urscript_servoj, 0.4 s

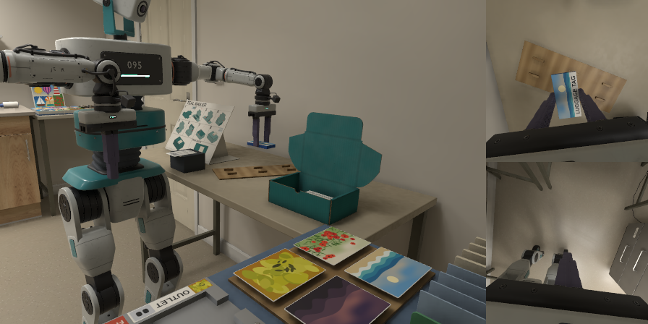R joints 91 50 -93 135 89 -88 85, 309 -170 154, 0 0 -100, 0 -100 0, 0. L joints 89 120 -96 119 87 -84 -2, 208 549 127, 0 1 -100, -2 -100 -1, 57. Torso joints 394. Base. Camera 1130 -545 415, -66 70 -26, 72 69 2
servoj([1.5913, 0.8729, -1.6161, 2.3598, 1.5589, -1.5442, 1.4847]) # right
rq_move(255) # right
servoj([1.5553, 2.0994, -1.6749, 2.0698, 1.5149, -1.4640, -0.0425]) # left
rq_move(142) # left
set_torso([0.394])
set_base([0.000, 0.000, 0.0000])

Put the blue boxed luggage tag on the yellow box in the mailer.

servoj([1.5917, 0.8735, -1.6155, 2.3595, 1.5598, -1.5440, 1.4837]) # right
servoj([1.5589, 1.8661, -1.6813, 2.1904, 1.5029, -1.4648, 0.3029]) # left
rq_move(149) # left
set_base([0.000, 0.000, 0.0001])
